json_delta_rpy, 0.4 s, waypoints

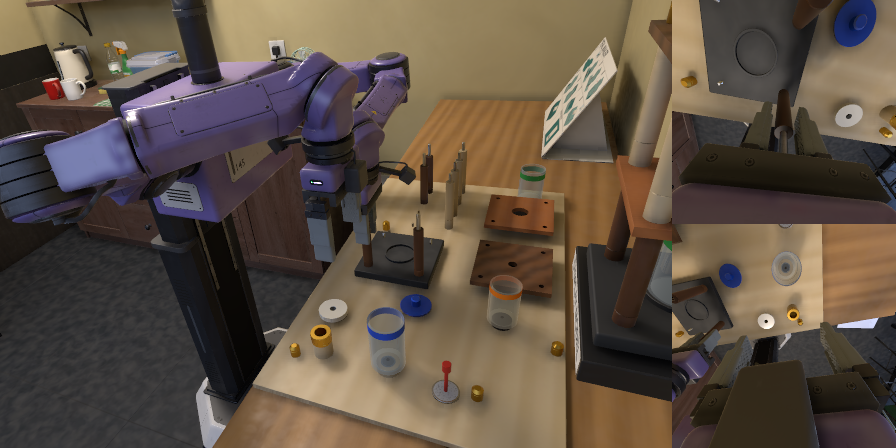R 447 -269 264, 0 0 -100, 0 -100 0, 94. L 402 -54 117, 0 0 -100, 2 -100 0, 32. Base. Camera 696 -769 627, -38 76 -53, 92 39 -10

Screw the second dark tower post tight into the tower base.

{"right": {"position": {"x": -0.1, "y": 0.1, "z": -0.1}}, "left": {"position": {"x": -0.4, "y": -0.3, "z": 0.0}, "rotation": {"roll": 0.5, "pitch": 0.2, "yaw": 61.7}}}
